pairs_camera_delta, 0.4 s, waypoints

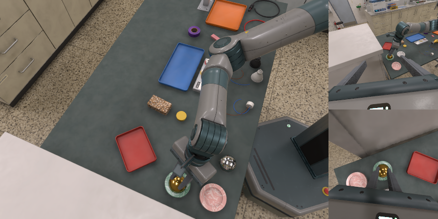R 45 229 706, -23 63 74, -61 -69 40, 28. L 200 304 378, -62 -23 75, 64 -69 33, 128. Camera 797, -3 -48 -88

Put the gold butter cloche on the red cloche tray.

R: position x=+0 y=-2 z=-2 grip=-28 | L: position x=+0 y=+0 z=+0 rotation rx=-0.1 ry=+0.0 rz=+0.0
